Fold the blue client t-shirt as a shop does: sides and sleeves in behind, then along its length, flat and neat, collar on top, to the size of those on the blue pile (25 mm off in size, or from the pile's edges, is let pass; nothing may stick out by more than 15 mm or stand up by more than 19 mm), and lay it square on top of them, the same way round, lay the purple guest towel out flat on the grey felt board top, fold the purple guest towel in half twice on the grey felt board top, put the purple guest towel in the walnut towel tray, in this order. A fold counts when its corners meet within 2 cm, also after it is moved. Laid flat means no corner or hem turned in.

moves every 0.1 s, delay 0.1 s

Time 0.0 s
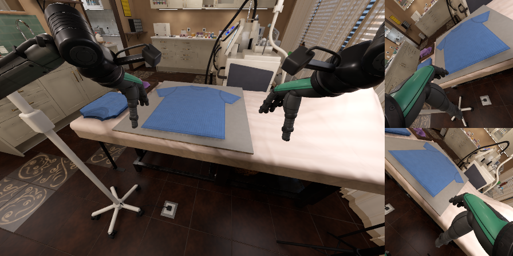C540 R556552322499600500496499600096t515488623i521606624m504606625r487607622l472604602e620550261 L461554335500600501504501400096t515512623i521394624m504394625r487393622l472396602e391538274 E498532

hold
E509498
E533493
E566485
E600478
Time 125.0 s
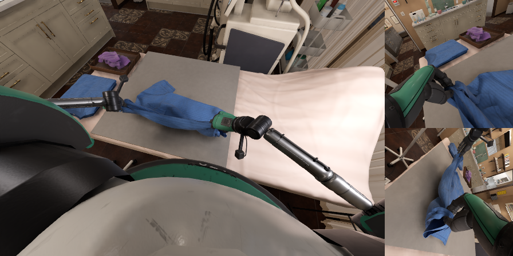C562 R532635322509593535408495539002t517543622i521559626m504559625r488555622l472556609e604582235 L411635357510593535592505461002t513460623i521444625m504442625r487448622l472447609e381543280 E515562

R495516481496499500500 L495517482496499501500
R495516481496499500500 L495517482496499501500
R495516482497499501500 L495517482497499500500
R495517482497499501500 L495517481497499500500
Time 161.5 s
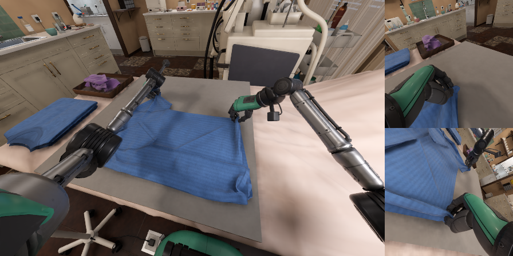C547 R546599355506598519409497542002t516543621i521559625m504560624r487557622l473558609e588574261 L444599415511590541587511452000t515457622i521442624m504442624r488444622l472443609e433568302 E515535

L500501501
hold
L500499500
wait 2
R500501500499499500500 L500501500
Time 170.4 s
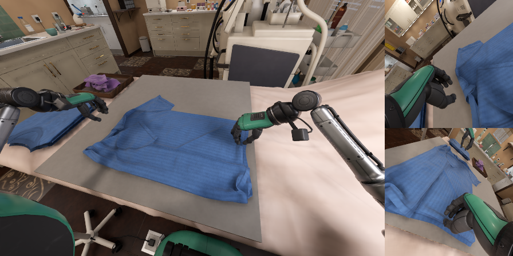C547 R541598325495600501406495533008t515536624i521558625m504559625r487559622l472561610e597580246 L401584353504598518474518405025t515473624i521433625m504433625r487433621l472431609e384573245 E515535

R500504500 L513517508
R499505500 L513517508502500501500
R499505500 L513518508502500501500
R499504499 L512516507502500501500
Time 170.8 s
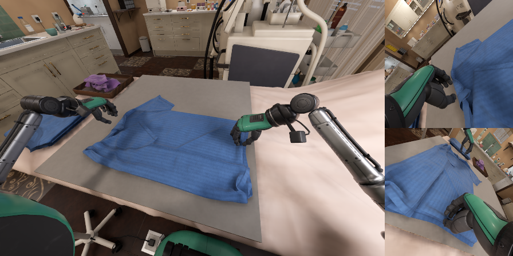C547 R541600325495600501406495533008t515535624i521558625m504559625r487559622l472561610e597580246 L407591357501598521474520406025t515473624i521433625m504433625r487433621l472431609e385574246 E515535

R500503499 L511514506502500501500
R500503500 L508511505
L506508504501499501500
R499501500 L503503502
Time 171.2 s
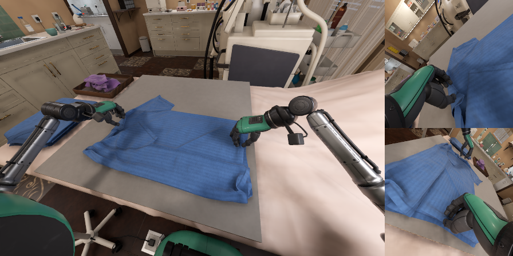C547 R541602325495600501406495533008t515536624i521558625m504559625r487559622l472561610e597581245 L411598360500597523474522406025t515473624i521433625m504433625r487433621l472431609e386576247 E515535

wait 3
L500500500
hold
R500500500 L500501500
R500501500 L500502500
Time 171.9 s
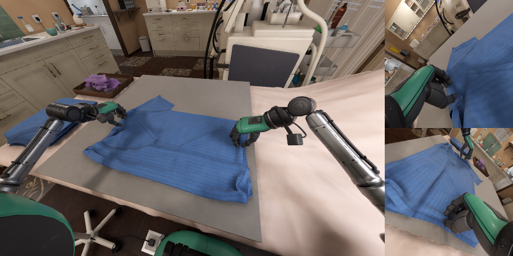C547 R541602325495600501406495533008t515535624i521558625m504559625r487559622l472561610e596581245 L412599360499597523475522406025t515473624i521433625m504433625r487433621l472431609e387576247 E515535

R500502500 L500504500
R500503499 L500506500
R500503499 L500507500
R500504500 L500507499
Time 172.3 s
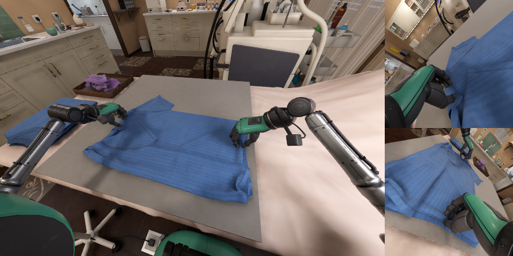C547 R541603325495600501406495533008t515536624i521558625m504559625r487559622l472561610e596581245 L412600360499597523475522406025t515473624i521433625m504433625r487433621l472431609e387577247 E515535

R501504500 L500507499
R501504500 L500506500
R501504500t501499501 L500505500t500501500
hold
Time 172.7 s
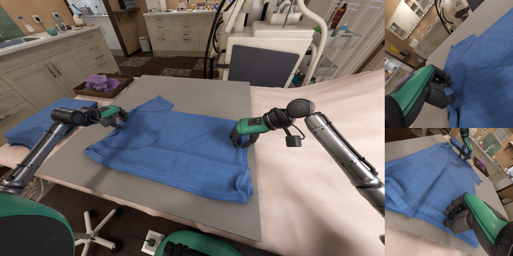C546 R541604325495600502406495533007t515536624i521558625m504558625r487559622l472561610e596582245 L412603361499597524475523406024t515473624i521433625m504433625r487433621l472431609e388578246 E515535

R501505500i500501501m500501501 L501503501
L500503501
Rt501498500 L500503501
Lt501502501
Ri499502500
Lt501503501
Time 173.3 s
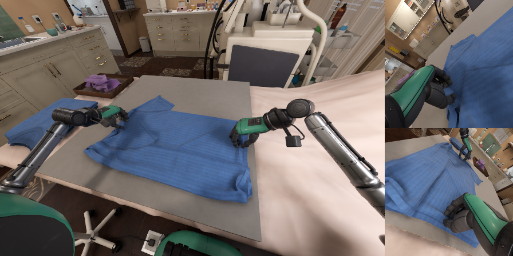C546 R541604325495600502406494533008t515535624i521558625m504558625r487559622l472561610e596582245 L412603361499597523475522406024t515472624i521433625m504433625r487433621l472431609e388578247 E515535

Rm499501501 L498503501
L496503502
L493503503
Rt501498501i501501501m500502502 L491504503
L489504504t497503500
